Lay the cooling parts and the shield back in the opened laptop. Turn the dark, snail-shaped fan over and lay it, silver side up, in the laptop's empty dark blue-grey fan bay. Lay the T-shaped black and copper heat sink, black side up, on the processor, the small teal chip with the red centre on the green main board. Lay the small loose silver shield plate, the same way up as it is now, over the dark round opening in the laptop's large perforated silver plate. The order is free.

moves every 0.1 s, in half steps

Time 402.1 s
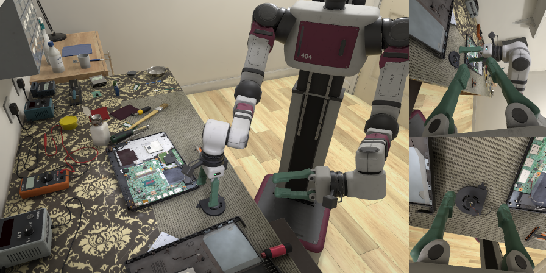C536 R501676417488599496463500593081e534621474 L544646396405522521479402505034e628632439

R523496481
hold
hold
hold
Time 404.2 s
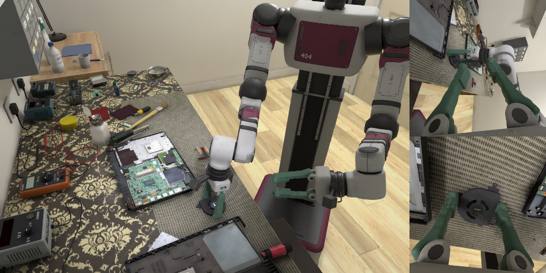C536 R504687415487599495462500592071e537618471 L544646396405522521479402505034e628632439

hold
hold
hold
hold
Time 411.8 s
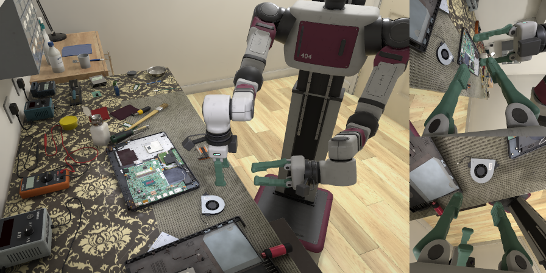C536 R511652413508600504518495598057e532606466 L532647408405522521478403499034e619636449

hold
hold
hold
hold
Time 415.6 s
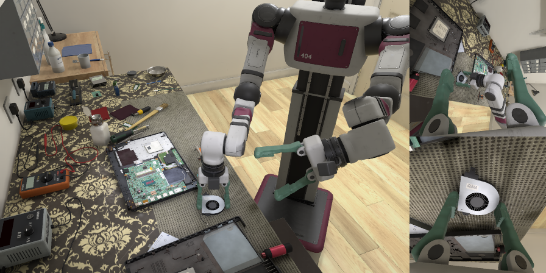C536 R505687415500599486600500502070e534624476 L532618376411546505456413522100e612601426

hold
hold
hold
hold
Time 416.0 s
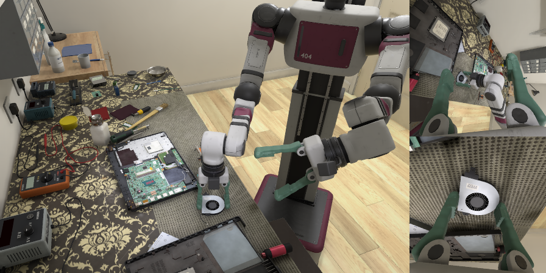C536 R505687415500599486600500502069e534624476 L532618376411546505456413522100e612601426

R500472500
R494446502500498500500
R472440517501490497500
R448446537504482494500
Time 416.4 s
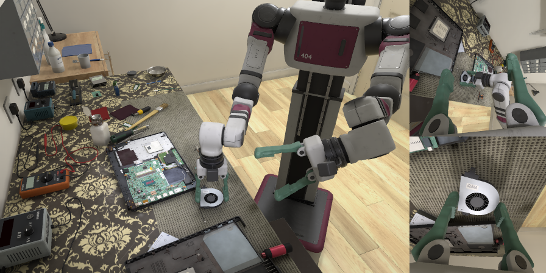C536 R503678417501599486600500506069e531625478 L532618376411546505456413522100e612601426

R430462552504474494500
R421478558504470494500
R420486560502468493500
R427486560500468494500
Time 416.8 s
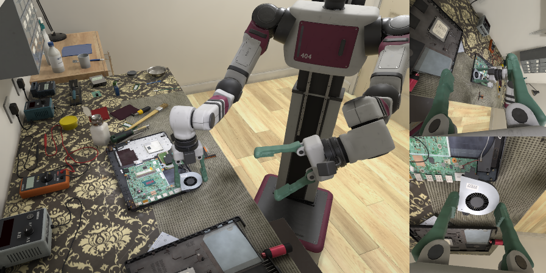C536 R486672429508599489596495527069e517623484 L532618376411546505456413522100e612601426

R440486551500474496500
R457488540499482498500
R478492521499490498500
L500500500
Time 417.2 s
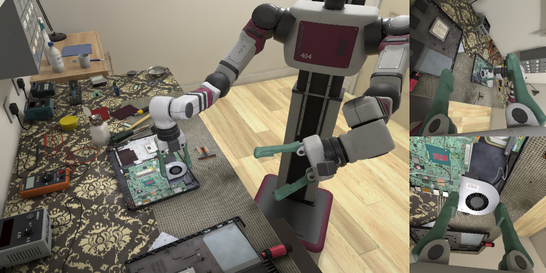C536 R476670438513599490591493541069e510621489 L532618376411546505456413522100e612601426

hold
hold
hold
hold
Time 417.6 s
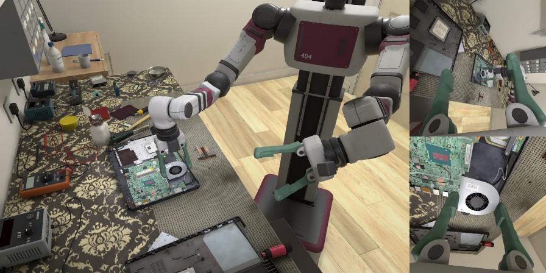C536 R476670437513599490591492541069e510620489 L532618376411546505456413522100e612601426

hold
hold
L502500499
hold
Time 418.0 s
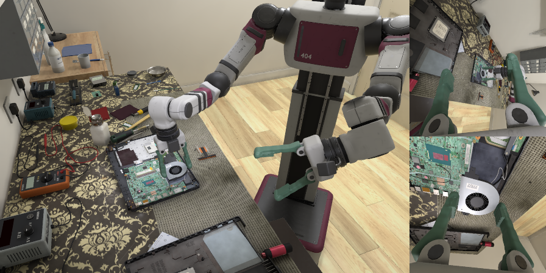C536 R476670437513599490591492541069e510620489 L532618376411546505456413522100e612601426

hold
hold
hold
hold
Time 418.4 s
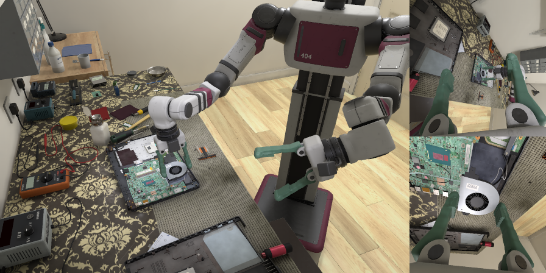C536 R476670437513599490591492541069e510620489 L532618376411546505456413522100e612601426

hold
R497516516
R495534532
R492540540
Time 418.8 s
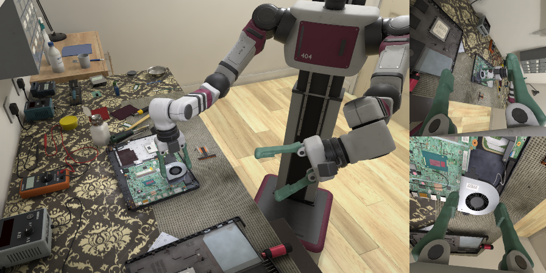C536 R476673441512599491591493541069e509623492 L532618376411546505456413522100e612601426

R492538540498498501500
R496534529
R499528515
R500520506
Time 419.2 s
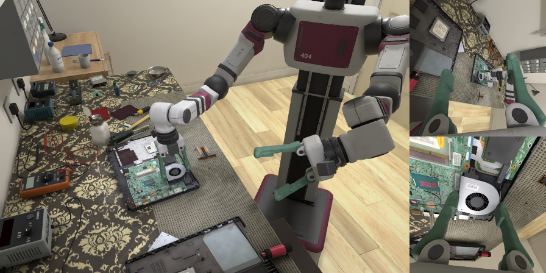C536 R474681447512599490590493542069e509628498 L532618376411546505456413522100e612601426

R501514502 L500500500
hold
hold
hold
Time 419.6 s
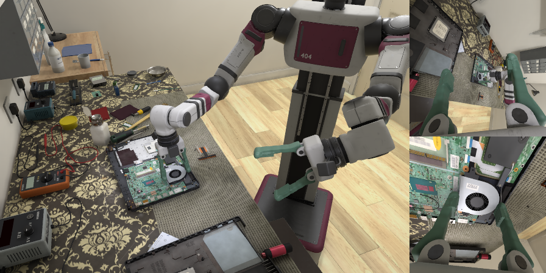C536 R474683447512599490590493542069e510628498 L532618376411546505456413522100e612601426

R502500499
hold
hold
R500500500500500500510
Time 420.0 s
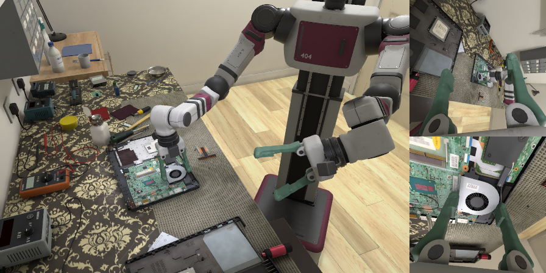C536 R474683447512599490590493542069e510628498 L532618376411546505456413522100e612601426

R501500502500500500508
hold
hold
hold
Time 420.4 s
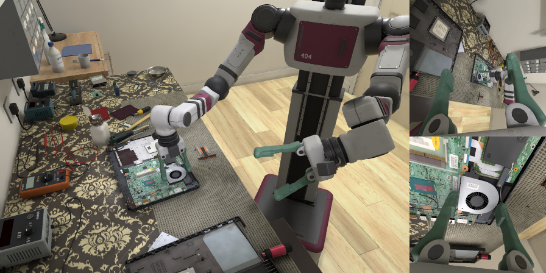C536 R474683447512599490590493542074e510629498 L532618376411546505456413522100e612601426

hold
hold
hold
R500474500
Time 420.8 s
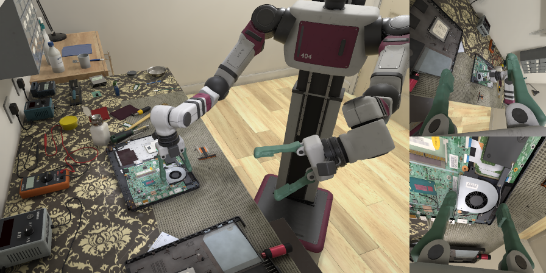C536 R474683447512599490590493542077e510629498 L532618376411546505456413522100e612601426

R503450501 L502500499
R515454511499502503500
R529468525498502505500
R539486536498500505500
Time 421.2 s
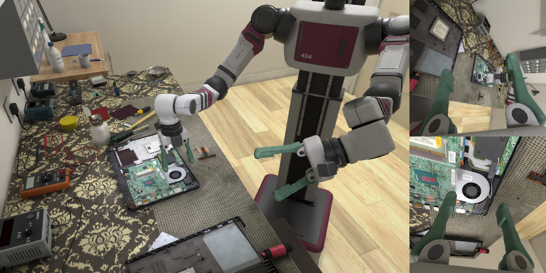C536 R478674450509599489591496541077e509632504 L532618376411546505456413522100e612601426

R547502544498500505500
R553510550496504506500
R560512556493506505500
R565512563491506504500
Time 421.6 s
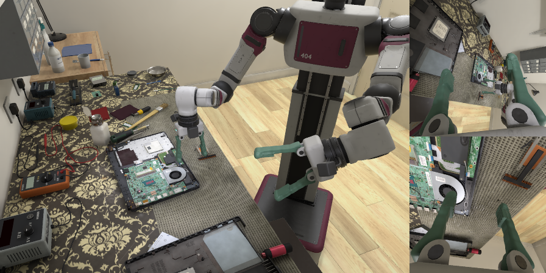C536 R489675461504599484592503539077e517643519 L532618376411546505456413522100e612601426

R562510566491508504500
R552504557492508501500
R540500543494506500500
R522500524497504499500
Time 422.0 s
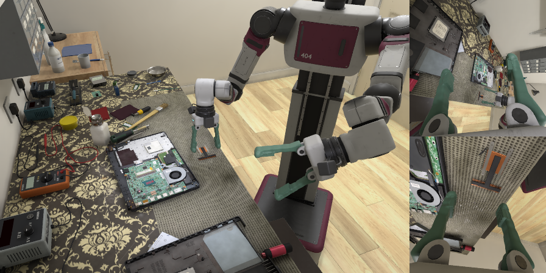C536 R500675473500597477594508533077e527650534 L532618376411546505456413522100e612601426

hold
R500502500
hold
R501504502502500499500
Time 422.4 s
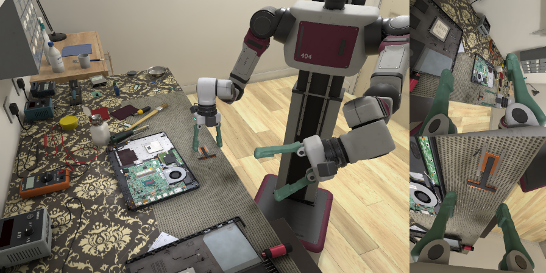C536 R501676474500597477594507533077e528650535 L532618376411546505456413522100e612601426

R501522502507500497500
R500540500511500496500
R498544501511500496500
R501540502509500496500
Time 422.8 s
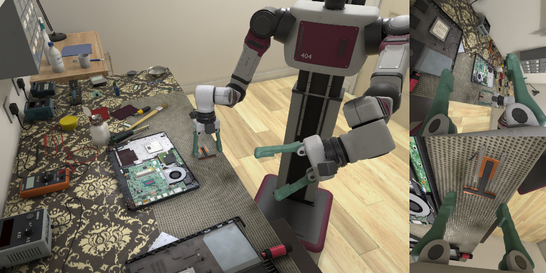C536 R501683474503599484594502533077e530651532 L532618376411546505456413522100e612601426

R501530502506500498500
R501520502
R501510502
hold
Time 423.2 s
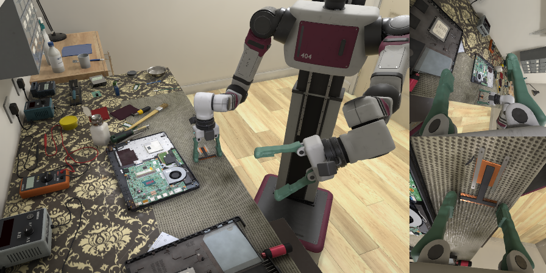C536 R501688475505599487594500533077e531651531 L532618376411546505456413522100e612601426

hold
R500500500500500500475
hold
hold
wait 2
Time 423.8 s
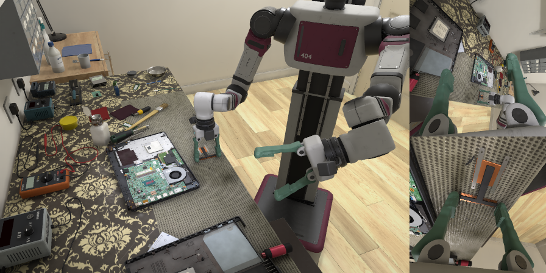C536 R501688475505599487594500533067e531651531 L532618376411546505456413522100e612601426

hold
hold
hold
hold
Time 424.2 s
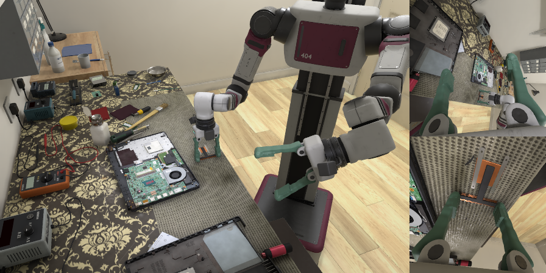C536 R501688475505599487594500533066e531651531 L532618376411546505456413522100e612601426

hold
hold
hold
R497476499494502502500
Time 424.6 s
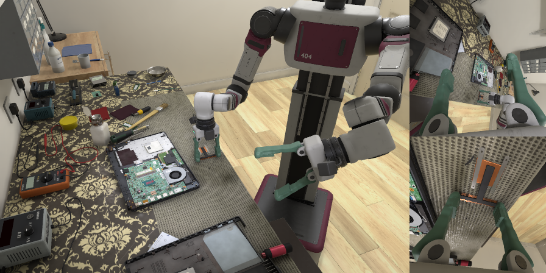C536 R501688475505599487594500533065e531651531 L532618376411546505456413522100e612601426

R493450492489498506500
R478436476491478510500
R459434460494458513500
R443446447499446513500
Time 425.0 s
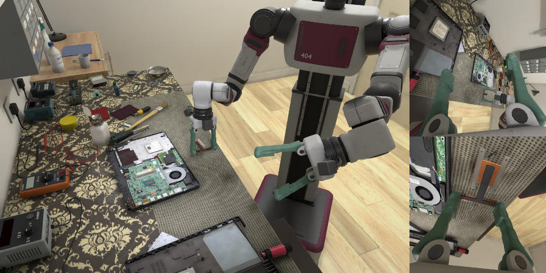C536 R496675470500598480587509548065e523648529 L532618376411546505456413522100e612601426

R435458441503442514500
R433456442503442514500
R434450446502444512500
R434446450502446512500
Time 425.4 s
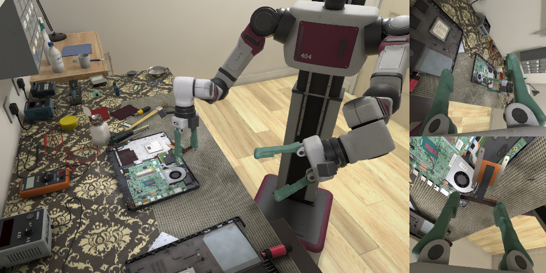C536 R482665457500599483557514581065e510637515 L532618376411546505456413522100e612601426

R435446454504446511500
R440454461507450508500
R447460467511454507500
R456462474512456504500
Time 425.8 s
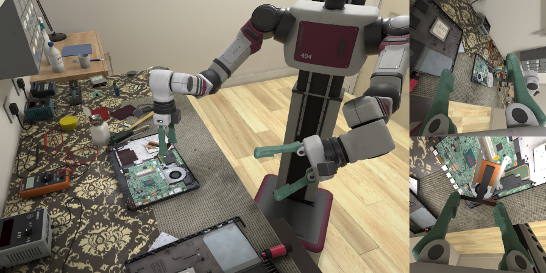C536 R469655449501599487525512596065e503622500 L532618376411546505456413522100e612601426

R467464480513456501500
R477464485513456499500
R486462490514454497500
R492460497513454495500
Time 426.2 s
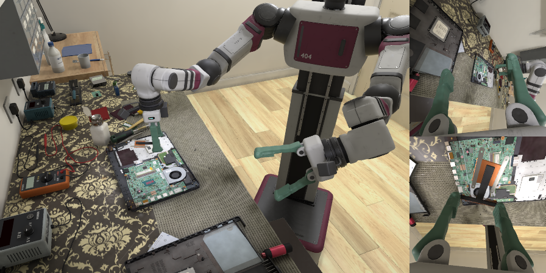C536 R462646444505600499487501599065e502606487 L532618376411546505456413522100e612601426

R500460500512454493500
R506466504512462493500
R508474505509472495500
R503484503505484496500
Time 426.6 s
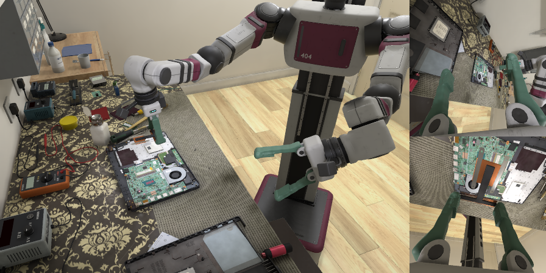C536 R463639445509599509459495591065e504594480 L532618376411546505456413522100e612601426

R501494502
hold
hold
R500502500
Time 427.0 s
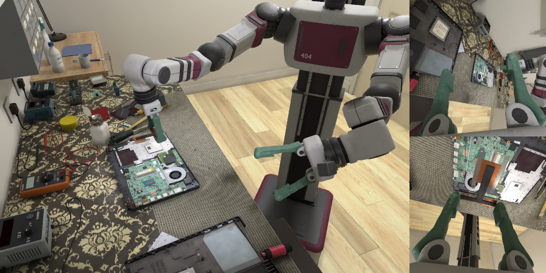C536 R463638445510599510457495590065e504592479 L532618376411546505456413522100e612601426

R500508500e500508500 L500506500e500508500
R500516500e500520500 L500518500e500520500
R500528500e498532501 L500530500e501532502
R500540500e501540502 L500540500e501542502
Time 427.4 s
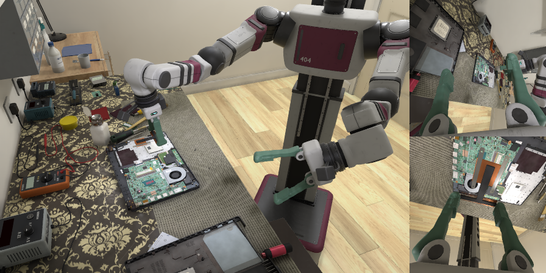C536 R463642445510599510457495590065e504596479 L532622376411546505456413522100e612605426

R500552500e501548502 L500552500e501548502
R500556500e500550500 L500556500e499548503
R500548500e500546500 L500548500e501546502
R500544500e500544500 L500544500e500544500
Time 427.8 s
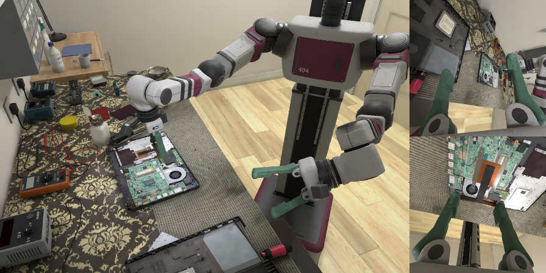C536 R463652445510599511457495590065e504607479 L532633376411546505456413522100e612616427

R500544500e500544500 L501544502e500544500
R500542500e500544500 L501542502e500544500
R500540500e500544500 L500542500e500544500
R500540500e500544500 L502542499e500544500
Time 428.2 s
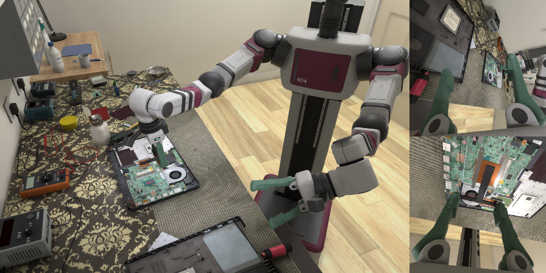C536 R463663445510599510457495590065e504616479 L532644376411546505456413522100e612625427

R500542500e500544500 L502542499e500544500
R500544500e500544500 L500544500e500544500
R500540500e500544500 L500540500e500544500
R500530500e498540501 L501530502e500542500
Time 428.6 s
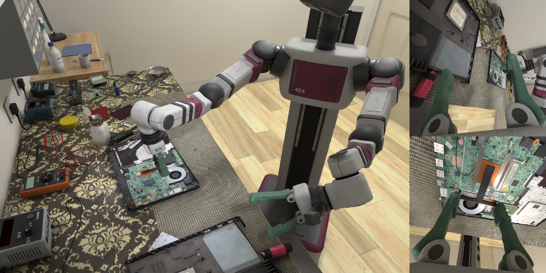C536 R463673445510599510457495590065e504626479 L532653376411546505456413522100e612635427

R500518500e498526501 L500518500e501526502
L500506500
hold
hold
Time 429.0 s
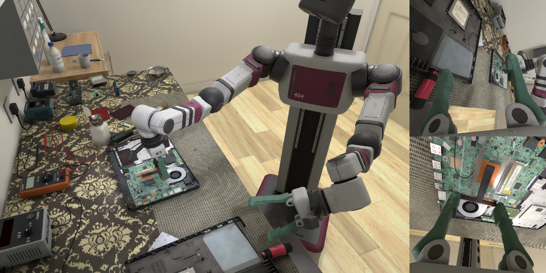C536 R463675445510599510457495590065e504629479 L532655376411546505456413522100e612639426

hold
hold
R502514499497498497500
R502526499494498496500
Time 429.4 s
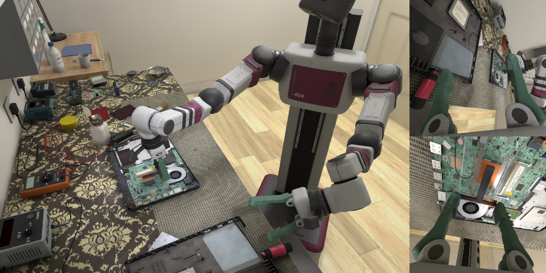C536 R463678445511599509456497590065e504630479 L532656376411546505456413522100e612639426

R499528498494500496500
R497528499495500498500
R499520498
R500514500
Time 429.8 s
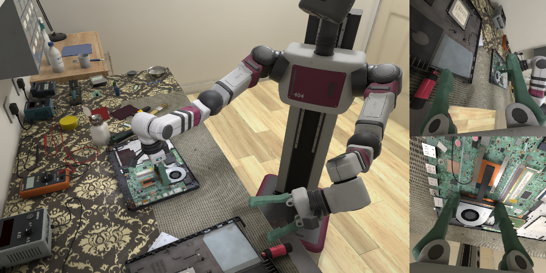C536 R463683444513599506456500590065e503633480 L532656376411546505456413522100e612639426

hold
R500502500
hold
hold
R500500500500500500510
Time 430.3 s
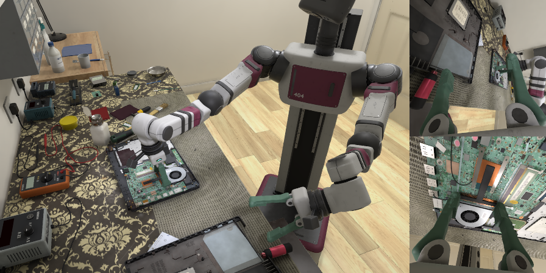C536 R463683445512599506456500590065e504633480 L532656376411546505456413522100e612639426

R500500500500500500507
hold
hold
hold
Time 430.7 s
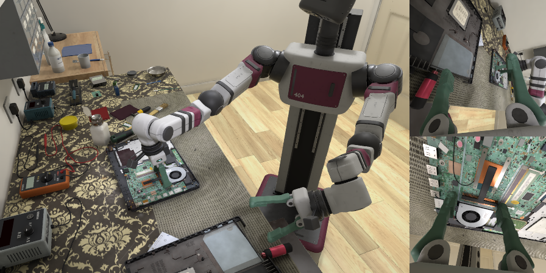C536 R463683444512599506456500590075e504632480 L532656376411546505456413522100e612639426

hold
R501500502
L500500500
hold
hold
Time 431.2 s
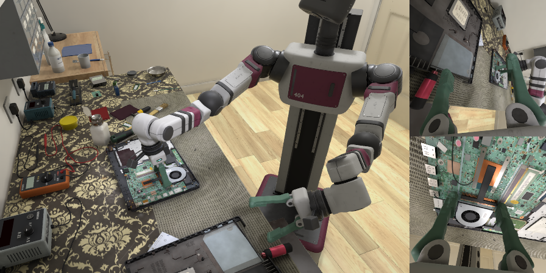C536 R463683444512599506456500590072e504633480 L532656376411546505456413522100e612638426

hold
R496478500498502501500
R492456497497504503528
R486452490486508503500
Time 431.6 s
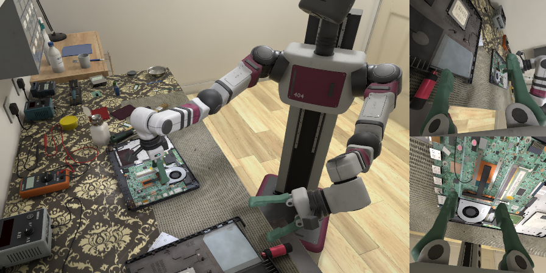C536 R462677444511599503458502591072e503632481 L532656376411546505456413522100e612638426

R480458486475512503500
R478462487470512501500
R484464491470510499500 L499500503
R495466498470506499500
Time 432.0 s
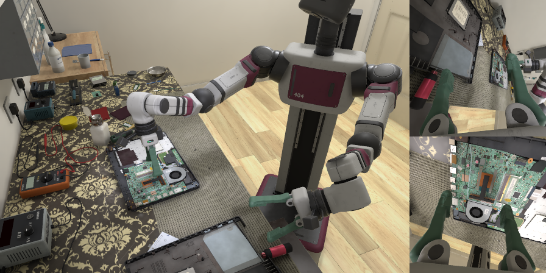C536 R458669441509598481465521591096e496635489 L532656376411546505456413522100e612639426

R507466502472502500500
R520466507478498498500
R533470513481494496500
R546476521485488495500
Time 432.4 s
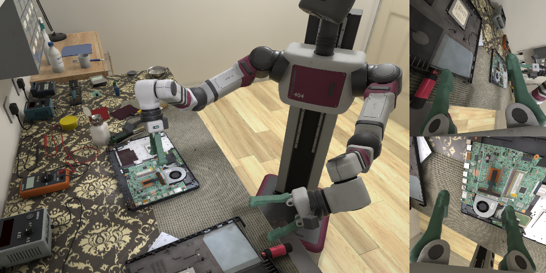C536 R463662443510593465463536586100e491642503 L532656376411546505456413522100e612639426

R556480528490486495500
R553486527496488495500
R545494523500488496500
R527500513
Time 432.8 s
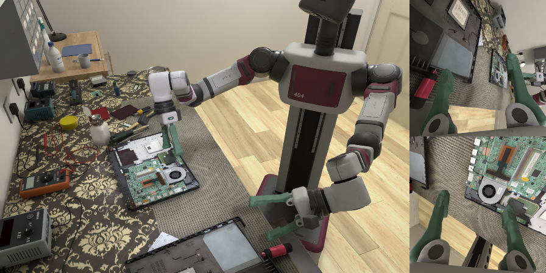C536 R474659449515592464457539581100e487644515 L532656376411546505456413522100e612639426

R508500503
hold
hold
hold
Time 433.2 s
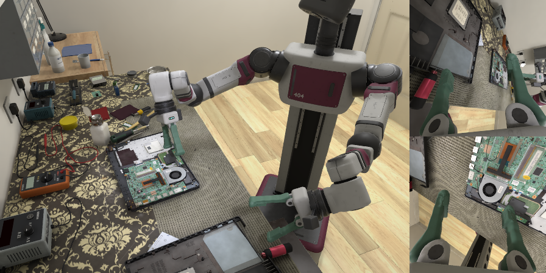C536 R474659449516592464457539581100e487644515 L532656376411546505456413522100e612639426

hold
hold
hold
hold
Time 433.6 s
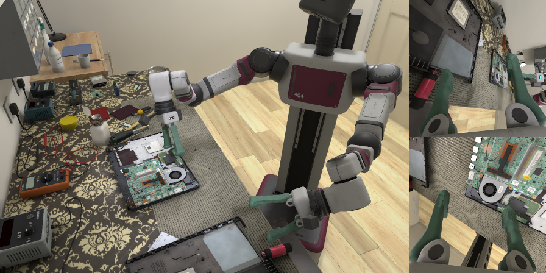C536 R474659449516592464457539581100e487644515 L532656376411546505456413522100e612639426

hold
hold
